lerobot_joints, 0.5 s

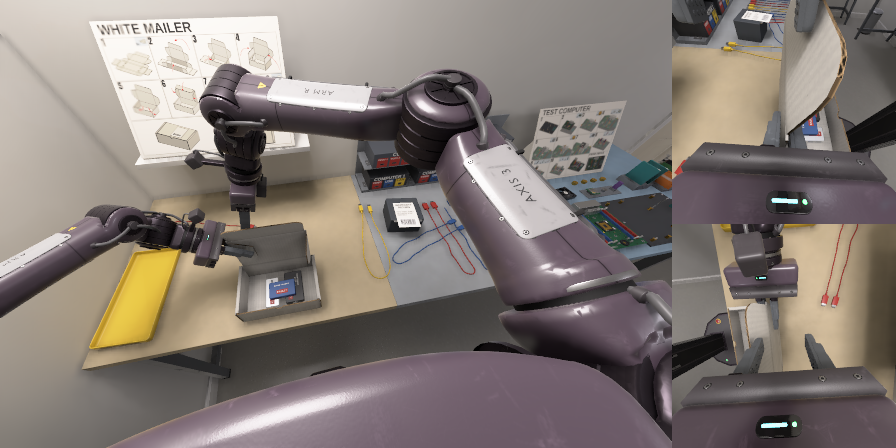R joints 103 -1 -98 67 -73 20 74, 528 120 268, 1 26 -97, 100 -4 0, 59. L joints 69 57 -86 87 -50 39 30, 500 147 155, -7 -82 -57, -100 9 -1, 9. Torso joints 833. Base. Camera 131 -15 687, 60 -14 -79, -22 -98 0
{"right_j1.pos": 103.0, "right_j2.pos": -1.1, "right_j3.pos": -98.0, "right_j4.pos": 66.6, "right_j5.pos": -72.6, "right_j6.pos": 19.5, "right_j7.pos": 73.9, "right_grip.pos": 54, "left_j1.pos": 69.0, "left_j2.pos": 56.7, "left_j3.pos": -86.1, "left_j4.pos": 86.5, "left_j5.pos": -50.4, "left_j6.pos": 39.2, "left_j7.pos": 29.7, "left_grip.pos": 8, "t1.pos": 832.5, "forward.pos": 0.0, "left.pos": 0.0, "turn_left.pos": 0.0}

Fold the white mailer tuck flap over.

{"right_j1.pos": 96.8, "right_j2.pos": 1.7, "right_j3.pos": -98.0, "right_j4.pos": 76.3, "right_j5.pos": -69.0, "right_j6.pos": 11.6, "right_j7.pos": 79.3, "right_grip.pos": 54, "left_j1.pos": 69.1, "left_j2.pos": 56.3, "left_j3.pos": -86.2, "left_j4.pos": 85.8, "left_j5.pos": -50.6, "left_j6.pos": 39.5, "left_j7.pos": 29.9, "left_grip.pos": 0, "t1.pos": 832.3, "forward.pos": 0.0, "left.pos": 0.1, "turn_left.pos": 0.0}
